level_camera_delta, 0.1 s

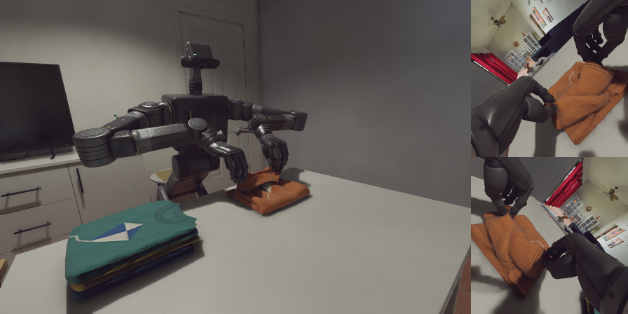R -2 221 650, 22 95 -23, 81 -31 -50, 0, tips 18 46 122, 22 61 127, 3 57 125, -13 50 122, -28 52 109. L 127 220 739, 12 95 -30, -28 32 90, 0, tips 16 -39 124, 22 -52 126, 9 -53 127, -13 -47 122, -28 -49 109. Base. Camera 293, -1 22 97, 100 7 0

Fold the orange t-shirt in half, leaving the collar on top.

R504475493503501501500t503530482i497474488m501488494r500500500l500500500 L505474493502499502500t505461478i496524488m496514492r500500500l500500500 B500500500
